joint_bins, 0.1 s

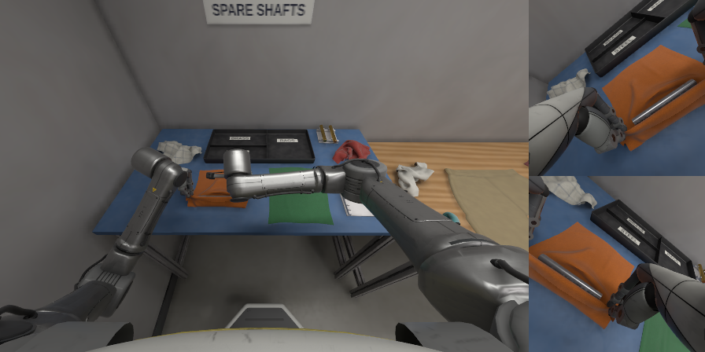R joints 64 18 -78 104 41 -92 96, 550 93 54, -23 0 -97, 97 -1 -23, 0, tips 17 43 133, 25 53 135, 5 51 135, -11 52 132. L joints 17 28 -12 119 25 -103 28, 555 305 55, -23 0 -97, -97 1 23, 0, tips 17 -42 133, 26 -52 135, 8 -51 135, -11 -51 131. Torso joints 832. Base. Head 0 48. Camera 134 2 629, 67 0 -75, 0 -100 0

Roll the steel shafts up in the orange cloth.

128 127 129 123 131 131 124 0 128 128 128 128 128 128 128 128 128 128 128 128 130 128 127 123 128 129 127 0 128 128 128 128 128 128 128 128 128 128 128 128 128 128 128 128 128 128
